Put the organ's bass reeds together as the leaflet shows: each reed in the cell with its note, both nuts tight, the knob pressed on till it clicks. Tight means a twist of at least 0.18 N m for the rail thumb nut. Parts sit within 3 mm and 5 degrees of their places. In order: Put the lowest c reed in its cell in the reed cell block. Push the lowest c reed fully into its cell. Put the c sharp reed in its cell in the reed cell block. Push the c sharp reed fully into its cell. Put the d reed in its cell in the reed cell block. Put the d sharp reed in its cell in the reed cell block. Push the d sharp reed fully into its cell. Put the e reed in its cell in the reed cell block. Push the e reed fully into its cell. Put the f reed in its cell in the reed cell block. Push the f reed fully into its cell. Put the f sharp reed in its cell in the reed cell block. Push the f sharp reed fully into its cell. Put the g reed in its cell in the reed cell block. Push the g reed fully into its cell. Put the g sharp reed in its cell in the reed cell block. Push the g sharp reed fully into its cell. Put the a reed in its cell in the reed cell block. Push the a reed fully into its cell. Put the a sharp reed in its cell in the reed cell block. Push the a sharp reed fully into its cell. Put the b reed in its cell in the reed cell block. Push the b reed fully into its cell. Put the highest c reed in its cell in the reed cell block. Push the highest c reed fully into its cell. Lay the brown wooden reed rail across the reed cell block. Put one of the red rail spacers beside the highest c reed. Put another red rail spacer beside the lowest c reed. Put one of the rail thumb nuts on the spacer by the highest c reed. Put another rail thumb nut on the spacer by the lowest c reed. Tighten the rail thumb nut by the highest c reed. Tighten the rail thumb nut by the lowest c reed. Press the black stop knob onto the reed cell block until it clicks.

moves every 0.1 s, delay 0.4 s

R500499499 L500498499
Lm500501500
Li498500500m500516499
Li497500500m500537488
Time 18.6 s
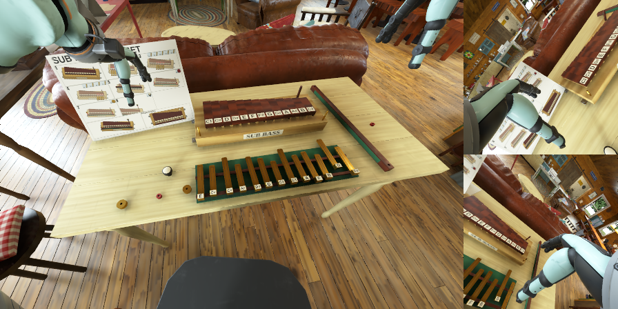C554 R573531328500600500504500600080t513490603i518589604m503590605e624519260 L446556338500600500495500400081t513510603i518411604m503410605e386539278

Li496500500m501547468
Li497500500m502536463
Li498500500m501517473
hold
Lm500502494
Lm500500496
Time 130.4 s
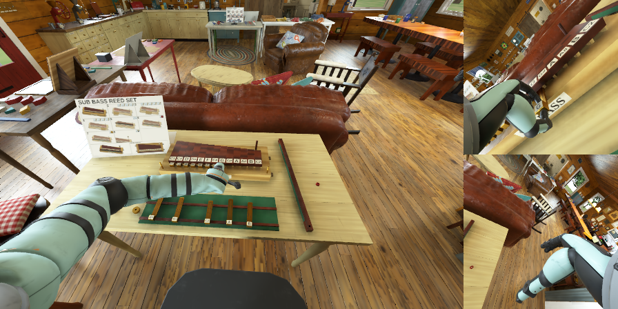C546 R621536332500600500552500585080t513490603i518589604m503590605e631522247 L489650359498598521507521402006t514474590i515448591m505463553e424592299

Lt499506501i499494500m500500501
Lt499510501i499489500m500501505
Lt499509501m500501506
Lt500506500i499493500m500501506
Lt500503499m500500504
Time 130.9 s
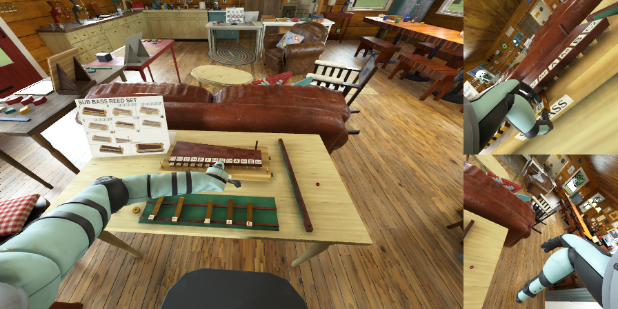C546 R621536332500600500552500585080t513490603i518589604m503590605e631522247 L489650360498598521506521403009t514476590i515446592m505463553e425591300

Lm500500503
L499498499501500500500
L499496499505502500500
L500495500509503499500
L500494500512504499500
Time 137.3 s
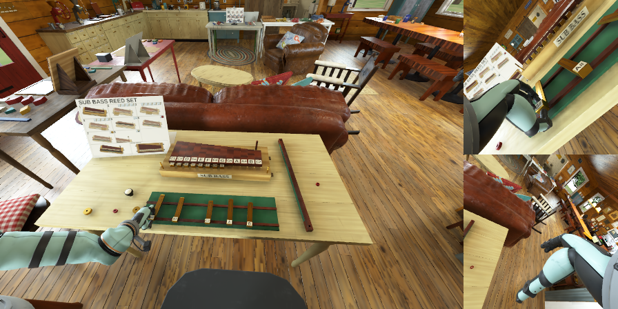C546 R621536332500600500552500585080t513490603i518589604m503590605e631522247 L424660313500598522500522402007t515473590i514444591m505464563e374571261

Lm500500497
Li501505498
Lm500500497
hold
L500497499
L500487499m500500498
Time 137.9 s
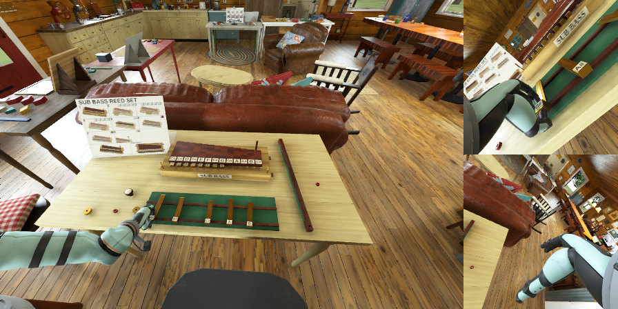C546 R621536332500600500552500585080t513490603i518589604m503590605e632522247 L424660313500598522500522402005t515472590i515446591m505464557e374571261

L502475500
L512466502e498482504
L523463506500499500500e502488511
L536475510t500495498m500499499e509508519
L547490514e518526529
L551496516e525535532
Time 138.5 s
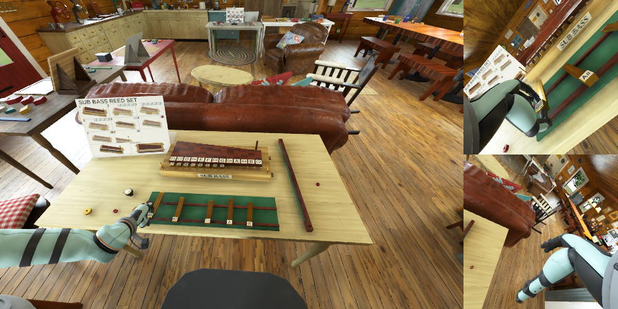C546 R621536332500600500552500585080t513490603i518589604m503590605e632522247 L425653313500598522500522402005t515472590i515447591m505464554e373567260

L552498515501499500500e530536532
L552498514e535535531
L551498514e538532528
L551498514e541529526
L551498514500499500500e545525524
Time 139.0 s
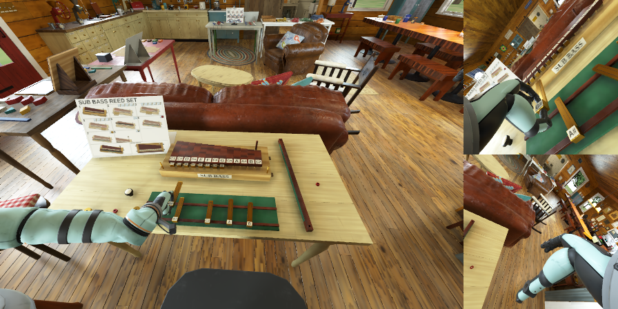C546 R621536332500600500552500585080t513490603i518589604m503590605e631522247 L445644320500598521501521402005t514472590i515447591m505463553e380573272

L551497515e547522521
L550498515e547517518
L545500515501499499500e544512516
L538502515e538507513
L523505515t502494498
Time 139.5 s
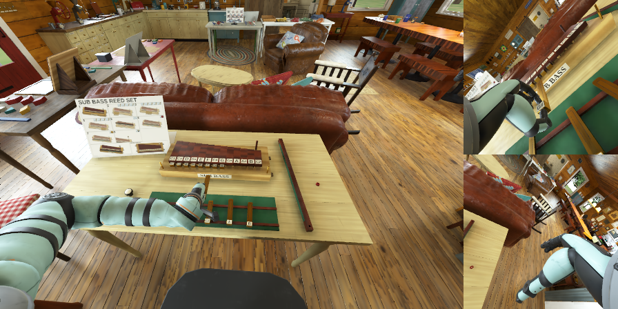C546 R621536332500600500552500585080t513490603i518589604m503590605e631522247 L477645330499598521503521402005t514472590i515447591m505463553e402591287

L510506514
L502505509
L499503505
hold
hold
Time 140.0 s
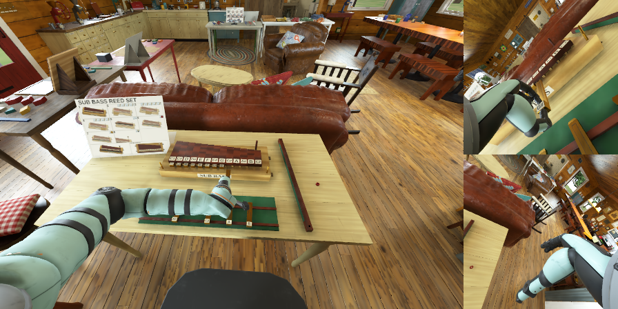C546 R621536332500600500552500585080t513490603i518589604m503590605e631522247 L496647339499598522504522402005t515472590i515447591m505463553e423597295

hold
L498499506498501500500
L497501513495501500500
L498501514496500500500
L499499514
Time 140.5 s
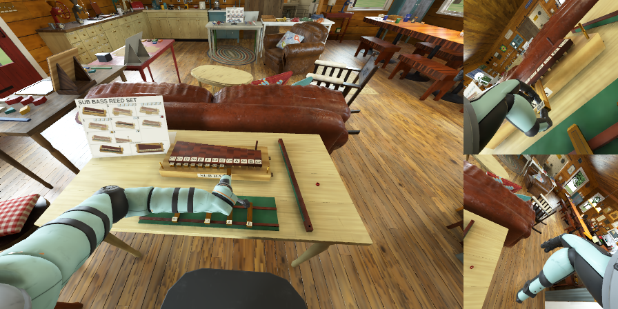C546 R621536332500600500552500585080t513490603i518589604m503590605e631522247 L497648341499598522504522402005t515472590i515447591m505463553e425596296

L500498517e506491507
L500498521e508490508
L500498525501500500500e509491508
L500499526t500496498i500504499e510493507
L500498517t500499500i500501500e507496504
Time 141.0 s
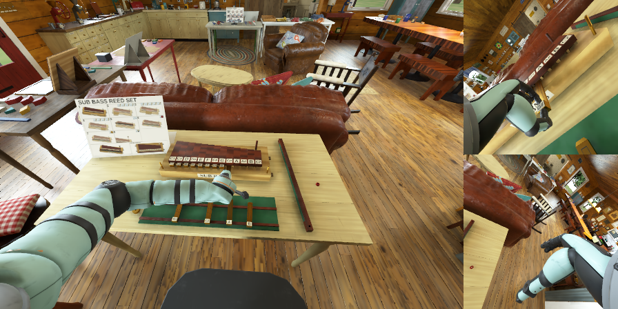C546 R621536332500600500552500585080t513490603i518589604m503590605e631522247 L497649348499599517503517401005t515472590i515447591m505463553e426594298

L500497505502501499500t500501500i500499500e502498501
L499497500505501499500t500502500i500499500
L499496499508501500500t500502500i500498500
L500495499510502500500t500503500i500497499
L500495499512503499500t500506501i500494500m500500501
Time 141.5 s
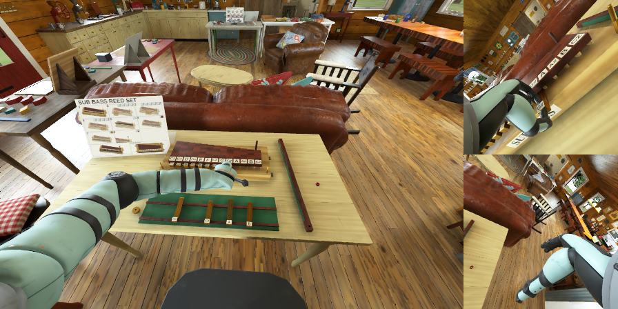C546 R621536332500600500552500585080t513490603i518589604m503590605e631522246 L497650359499599517503517402005t515472590i515447591m505463553e431589302

L500496500512503499500t499512500i499490500m500501505
L501496500512503500500m500502506
L500495501512502500500i499495500m500501506
L500496504511502499500t499503500i499498500m500500505e502501500
L500497512
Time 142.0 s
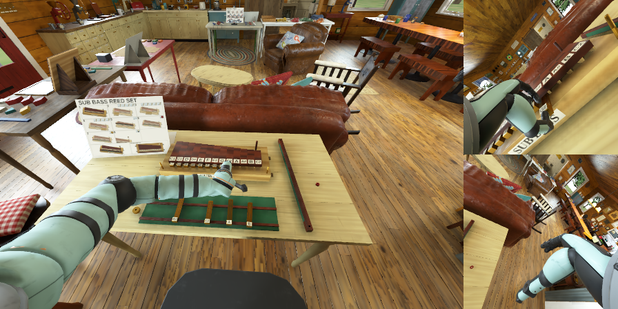C546 R621536332500600500552500585080t513490603i518589604m503590605e631522247 L497648361500594534499534406013t515478591i515442591m505463553e429591301

L500497519502501500500m500499502
L500498521501500500500
L500498520
L500498514
L500498508
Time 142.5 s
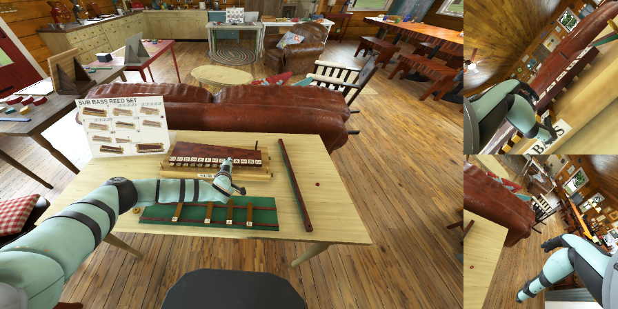C546 R621536332500600500552500585080t513490603i518589604m503590605e631522247 L498646366502587549496549413025t513487591i513435591m505464561e430593300

L499498503
hold
hold
L499499501t500499499
L498499499
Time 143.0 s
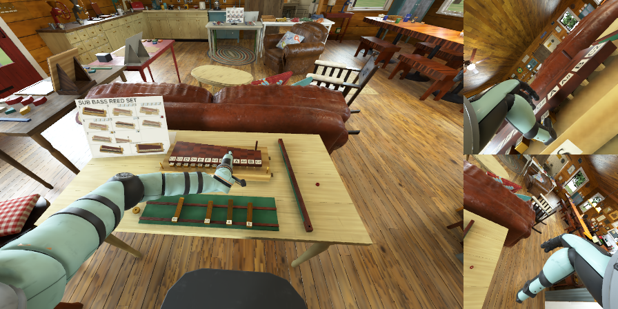C546 R621536332500600500552500585080t513490603i518589604m503590605e631522247 L499646374502587550496550413026t513488591i513435591m505463562e434591302

L498496489t500498499e494499500
L498494476499500500500e488502497
L498493463498499500500e484508492
L498494453497499500500t500499500i500503500e485512489
L500498450494499500500t501497500i501505500e488515487
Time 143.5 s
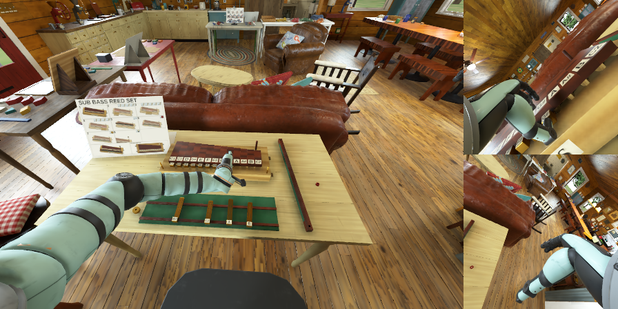C546 R621536332500600500552500585080t513490603i518589604m503590605e631522247 L498646374502587550496550413026t514488591i513435591m505463562e434591302

L501501450492498500500e493517485
L501502451491497501500t500497500i500504500e497520484
L502503451491497501500t500497500i500503500e499521482
L502504451491498500500e500523479
L501503451491498500500t500497500e502524477
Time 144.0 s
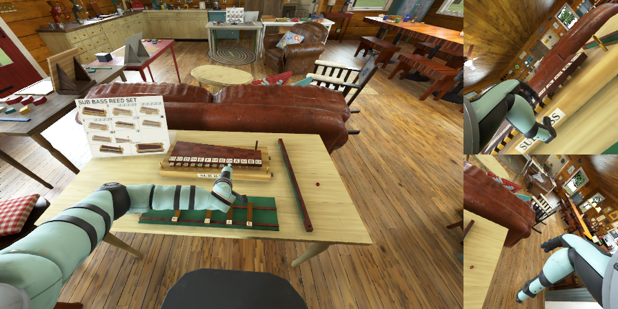C546 R621536332500600500552500585080t513490603i518589604m503590605e631522247 L499644350502590544498544410022t514485590i514438591m505463562e426595298

L500506451491497500500t500499500i500502500e503524475
L499508454492498501500i500500501e503522474
L498509466495499501500i500501500e501516479
L497509479i500499500e499509487
L497506489e499504494
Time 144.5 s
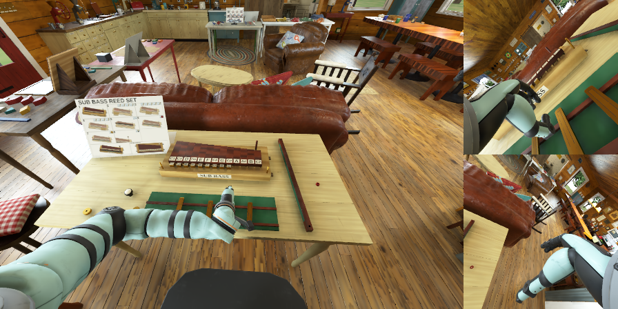C546 R621536332500600500552500585080t513490603i518589604m503590605e631522247 L500647323500596528502528404016t514481590i514441591m505463562e425607287

L498503495t500499500
hold
hold
hold
L499506498
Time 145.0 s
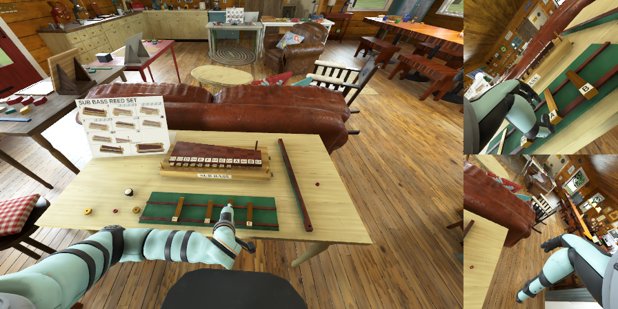C546 R621536332500600500552500585080t513490603i518589604m503590605e631522247 L499651310499598522503522403016t514481590i514441591m505463562e425614278

L499515497500499500500
L500517498
L500516499
L499509499e501498503
hold
hold
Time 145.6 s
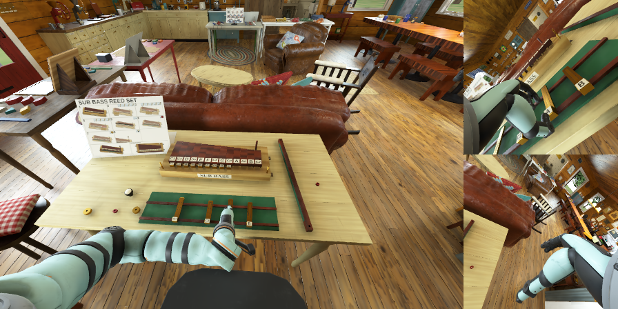C546 R621536332500600500552500585080t513490603i518589604m503590605e631522247 L499655310499598522504522403015t514479590i514441591m505463562e425615277

Lt501498500i500503500
Lt501496500i501505500
hold
Lt500497500i500505500
Lt500498500i500503500
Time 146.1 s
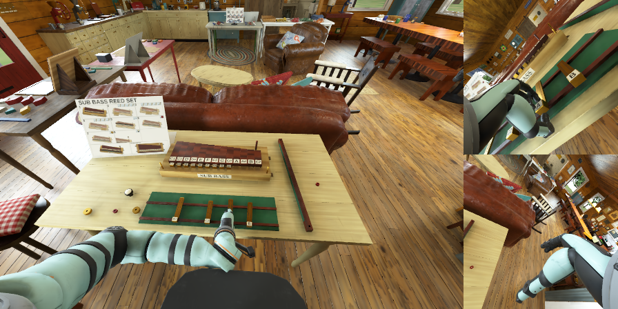C546 R621536332500600500552500585080t513490603i518589604m503590605e631522247 L499660309499598522504522403015t514479590i514441591m505463562e426615277

Lt500498500i500499500
Lt500498500
Lt500500501i500501500
Lt500500499i500504499
Lt500498498i501506498m500500498
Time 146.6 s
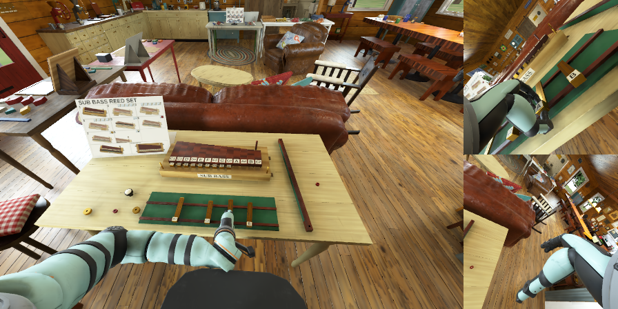C546 R621536332500600500552500585080t513490603i518589604m503590605e631522247 L499660309499598522504522402007t514475590i515446592m505463562e426615277

Lt500496497i501507497m500500497
hold
Lt501494498m500500497
hold
Lm500500497
L499497499i501506498
L499489499
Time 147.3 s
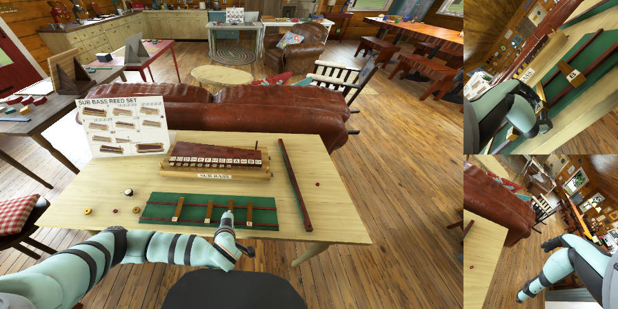C546 R621536332500600500552500585080t513490603i518589604m503590605e631522247 L499660309499598522504522402006t514475590i515449591m506463559e426615277

L499480501m500500498
L501470506e501498504
L502464513e504496509
L505472526m500499498e507490516
L508485538e509484524
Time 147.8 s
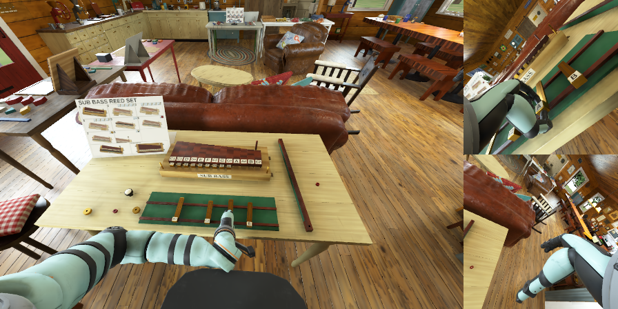C546 R621536332500600500552500585080t513490603i518589604m503590605e631522247 L499658309499598522504522402006t514475590i515449591m506463556e426615277

L509493543e510480527
L509498542e510480525
L506501536e508483520
L503504528e506487514
L501506520
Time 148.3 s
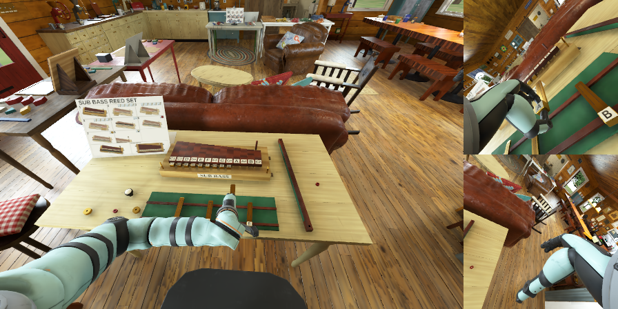C546 R621536332500600500552500585080t513490603i518589604m503590605e631522247 L502645321499598522504522402006t514475590i515449592m506462553e428610284

L500506513
L500504507
L500501503
hold
hold
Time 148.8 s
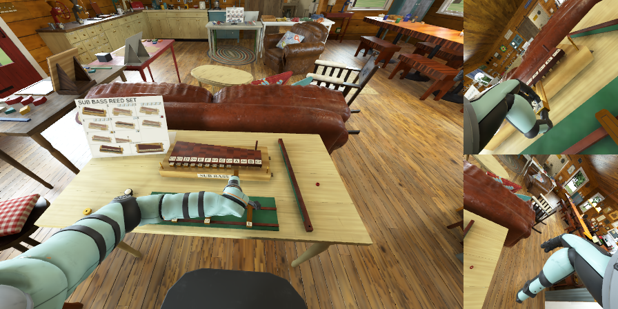C546 R621536332500600500552500585080t513490603i518589604m503590605e631522247 L505646338498598522504522402006t514475590i515449592m506462553e432602293

hold
L499500505499499500500
L499502512497499500500
L499502513498499500500
L500500513
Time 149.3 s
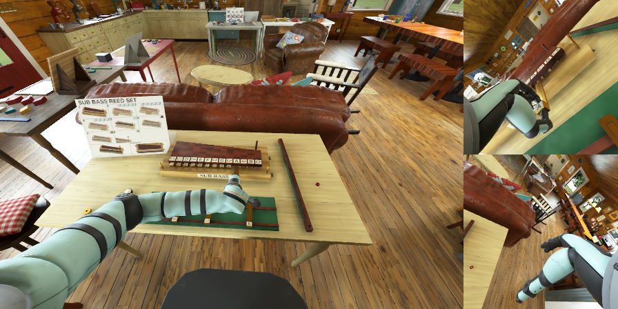C546 R621536332500600500552500585080t513490603i518589604m503590605e631522247 L505648342499598522504522402006t514475590i515449592m506462553e433602294

L500499516
L500498519e506489509
L501498523501500499500e509487511
L501498525t501495498i501504498
L500498516501500500500t500498499i500501499
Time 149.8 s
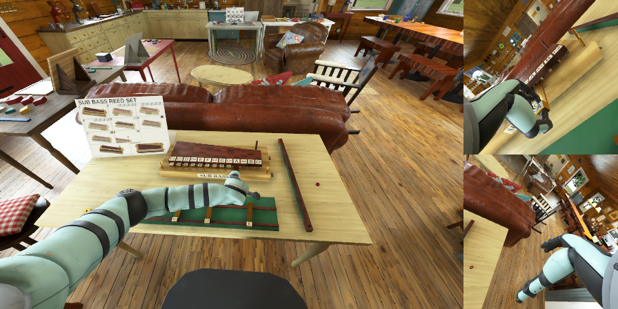C546 R621536332500600500552500585080t513490603i518589604m503590605e631522247 L505650348498598519505519402006t514475590i515449592m506462553e435600296

L499498505t500501500i500499500
Lt500502500i500499500
Lt500503500i500498500
Lt500503500i500498500
Lt499505501i499493500m500500501
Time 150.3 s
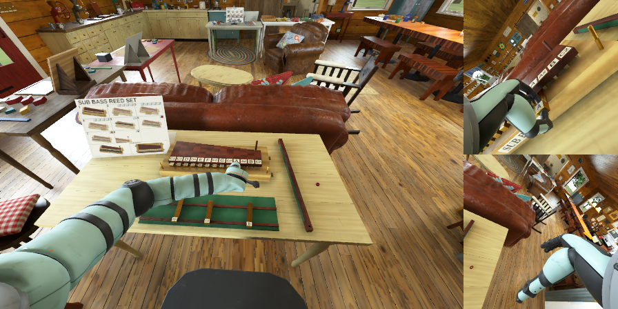C546 R621536332500600500552500585080t513490603i518589604m503590605e631522246 L506650359498598520505520402007t515475590i515449592m506462553e439595300

Lt499510501i499489499m500501505
Lt499509500i499489499m500502506
L499498499i499493500m500501506
Lm500500505
hold
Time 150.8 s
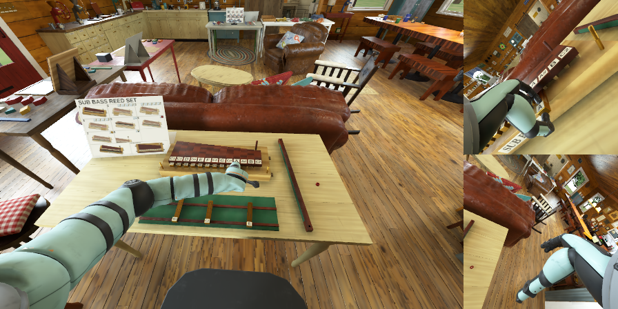C546 R621536332500600500552500585080t513490603i518589604m503590605e631522247 L506650359498598520505520402014t514480591i514444592m506462553e440595300

L499498499501500500500
L499497500504501500500t500499500
L499496500507503500500
L500495499509503499500m500500501
L500494499511503499500
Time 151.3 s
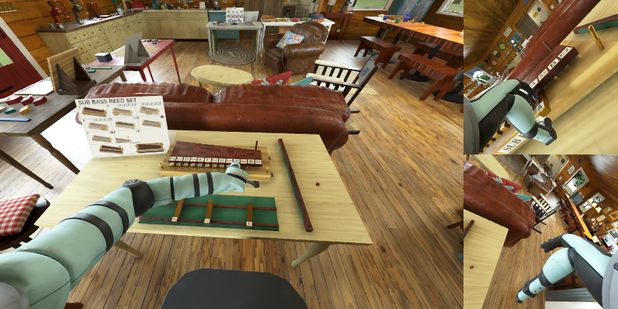C546 R621536332500600500552500585080t513490603i518589604m503590605e631522247 L506650359498598520505520402026t513488591i513435592m506464561e439595300

L500494500512504500500
L500494501512504500500
L499495502511503499500
L499496505509503499500
L500497513506502500500e505493505
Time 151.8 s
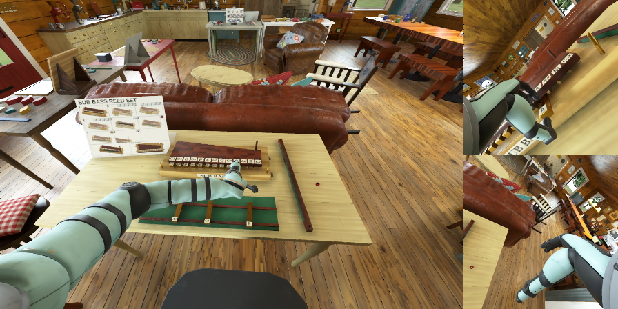C546 R621536332500600500552500585080t513490603i518589604m503590605e631522247 L506648360500593535501535407025t513487591i513435592m506464562e437596299

L500498519e510490508
L500498520
L500498518
L500497514
L499497509
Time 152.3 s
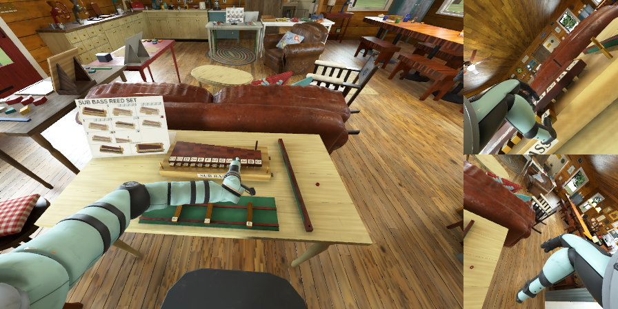C546 R621536332500600500552500585080t513490603i518589604m503590605e631522247 L507646366502587550496550414025t513487591i513435592m506464563e437596299

hold
L499498501
hold
hold
L498496488
